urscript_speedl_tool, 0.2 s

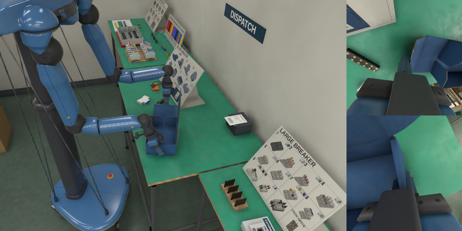R -25 1051 998, 38 92 -2, -4 0 -100, 14. L -6 1023 1382, -1 98 -22, -4 -22 -98, 0. Base. Camera 1076, 2 63 78, 100 -4 0

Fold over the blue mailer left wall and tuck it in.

speedl(in_tool([0.000, 0.000, 0.000, 0.00, 0.00, 0.00]), a=5) # right
rq_move(231) # right
speedl(in_tool([0.004, 0.141, -0.032, 0.33, 0.15, 0.03]), a=5) # left
rq_move(253) # left
set_base([0.000, 0.000, 0.00])
